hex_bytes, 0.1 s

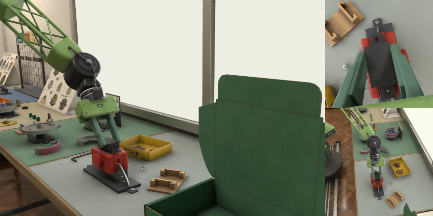R -146 292 878, 39 78 -48, -78 0 -63, 35. Base. Camera 395, 0 21 98, 100 2 0

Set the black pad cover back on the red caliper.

7F8801809800800800FFF800800800
